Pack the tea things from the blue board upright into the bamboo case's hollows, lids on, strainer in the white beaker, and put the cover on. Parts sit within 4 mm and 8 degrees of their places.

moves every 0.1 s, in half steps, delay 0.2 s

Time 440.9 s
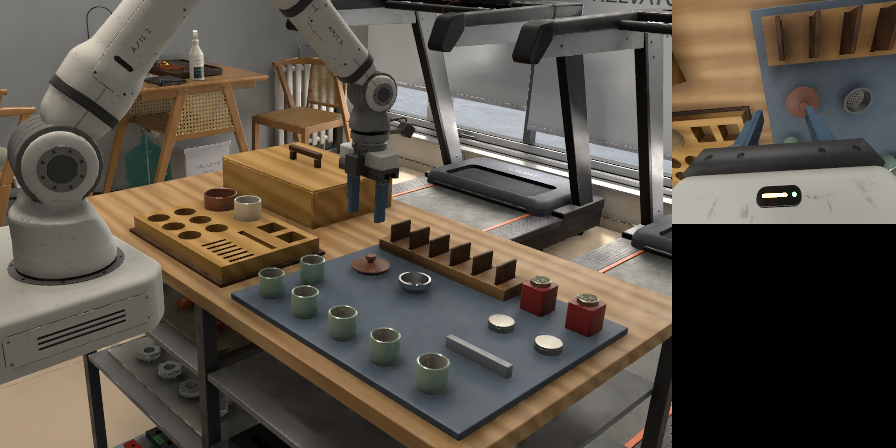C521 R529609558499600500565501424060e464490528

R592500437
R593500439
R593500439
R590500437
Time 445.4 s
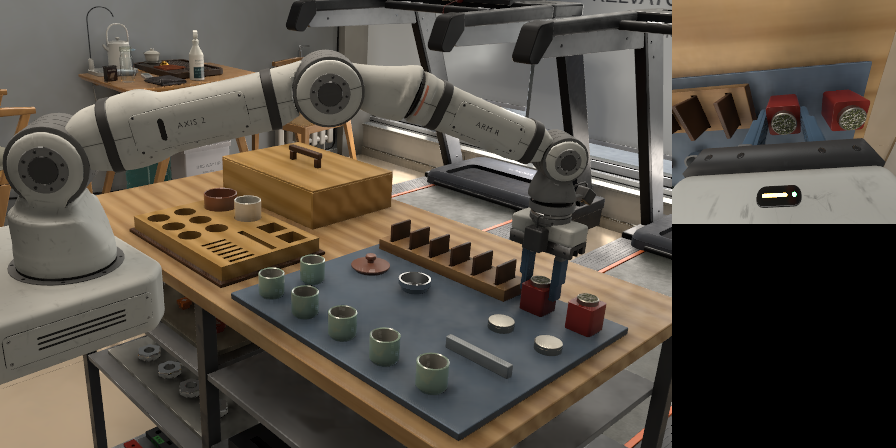C521 R592623515500600501566501425043e502540507

R491432504
R469430518
R447440534
R427458546
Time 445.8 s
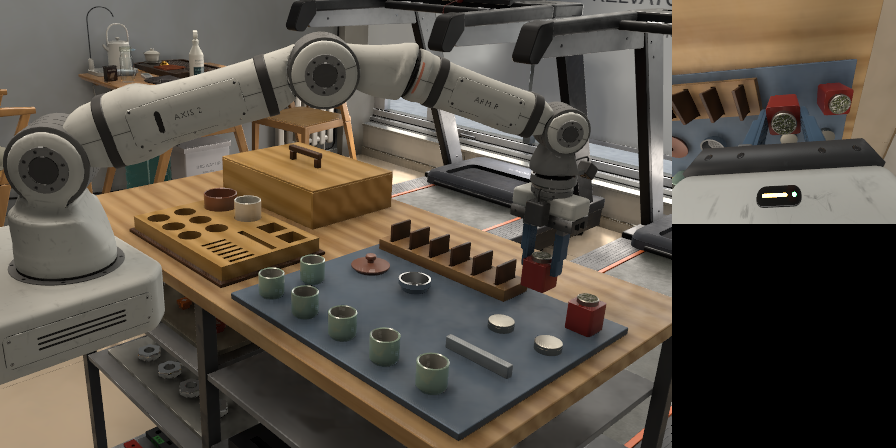C521 R587608518500600501566501425043e499529508

R414478554
R409490557
R409496557
R408498555
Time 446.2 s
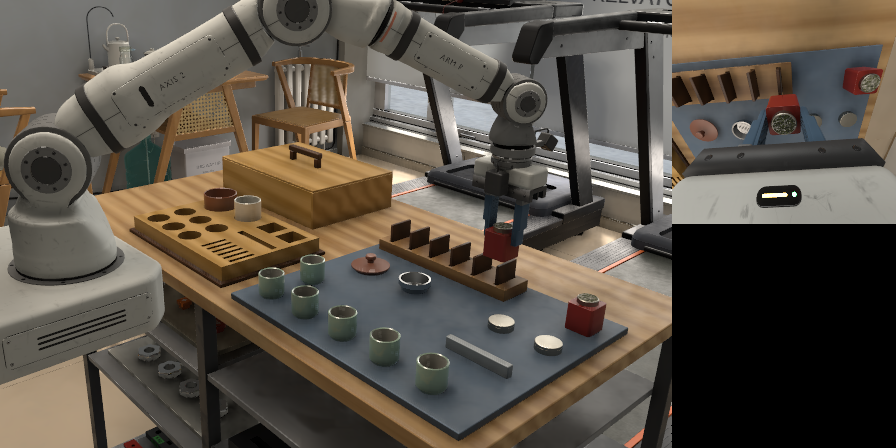C521 R569604530501600501566500425043e487509513

R410500555
R411498557
R409498557
R409498557
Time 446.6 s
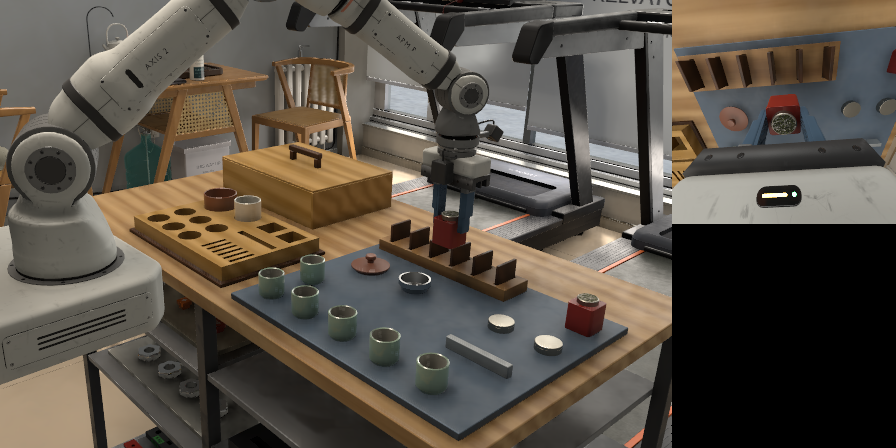C521 R552604540501600501566500425043e476497518

R409498557
R411500557
R411500557
R411498557
